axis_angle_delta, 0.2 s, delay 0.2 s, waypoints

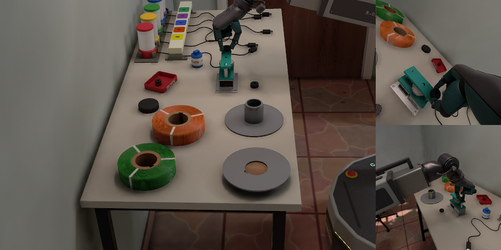R 690 -33 112, 0 1 -100, 99 13 0, 4, tips 13 29 121, 19 62 123, 6 33 78, -9 29 71, -17 30 61. Base. Camera 756 1606 954, 4 -82 -57, -100 0 -6

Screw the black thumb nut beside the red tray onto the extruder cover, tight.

position: 0.0 -0.1 0.0; rotation: -0.01 0.00 -1.00 51.9; gripper: 0.0; thumb: 0.6 2.2 -0.8; index: 0.0 -2.4 -0.8; middle: 0.1 -0.1 -0.5; ring: 0.0 -0.1 -0.6; little: 0.0 0.1 -0.4
base: -0.1 0.0 0.0
